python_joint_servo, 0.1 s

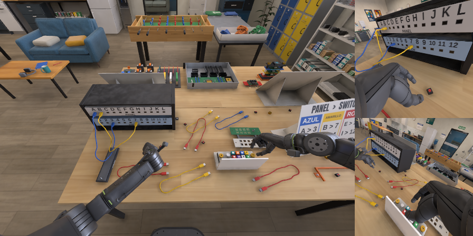R joints 50 90 -77 115 100 -27 -1, 414 -320 230, -11 33 -94, 95 33 0, 12, tips 13 22 105, 13 57 106, 5 36 62, -8 34 56, -18 33 50. L joints 14 19 -46 90 -23 -68 120, 520 117 62, 44 -30 -85, -57 -82 0, 18, tips 12 -18 105, 13 -61 105, 5 -37 62, -8 -34 55, -18 -33 50. Torso joints 923. Base. Head 0 48. Camera 131 -2 741, 67 0 -75, 0 -100 0
right.servo_j([0.874, 1.563, -1.348, 2.004, 1.751, -0.471, -0.018])
right.gripper.move(0.012)
right.move_thumb(0.013, 0.022, 0.105)
right.move_index(0.013, 0.057, 0.106)
right.move_middle(0.005, 0.036, 0.062)
right.move_ring(-0.008, 0.034, 0.056)
right.move_little(-0.018, 0.033, 0.050)
left.servo_j([0.239, 0.324, -0.807, 1.575, -0.393, -1.195, 2.100])
left.gripper.move(0.018)
left.move_thumb(0.012, -0.018, 0.105)
left.move_index(0.013, -0.061, 0.105)
left.move_middle(0.005, -0.037, 0.062)
left.move_ring(-0.008, -0.034, 0.055)
left.move_little(-0.018, -0.033, 0.050)
torso.move(0.923)
base.move(0.000, 0.000, 0.000)
head.move(-0.001, 0.839)

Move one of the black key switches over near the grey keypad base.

right.move_middle(0.005, 0.037, 0.062)
right.move_little(-0.017, 0.033, 0.049)
left.servo_j([0.260, 0.310, -0.819, 1.529, -0.393, -1.177, 2.115])
left.move_thumb(0.013, -0.018, 0.105)
left.move_index(0.013, -0.060, 0.105)
left.move_little(-0.018, -0.033, 0.049)
